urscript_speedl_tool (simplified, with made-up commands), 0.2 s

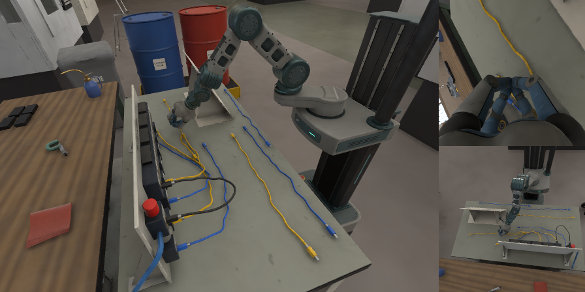R -253 577 870, -62 74 26, 21 48 -85, 0, tips 0 -8 158, 10 0 158, 0 8 158, -10 0 159. Base. Camera 632, -4 65 76, 100 6 0

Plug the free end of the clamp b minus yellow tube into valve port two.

speedl(in_tool([-0.065, 0.100, -0.015, -0.17, -0.41, -0.42]), a=5)
rq_move(255)
set_thumb([0.000, 0.000, 0.000])
set_index([0.000, 0.000, 0.000])
set_middle([0.000, 0.000, 0.000])
set_ring([0.000, 0.000, 0.000])
set_base([0.000, 0.000, 0.00])
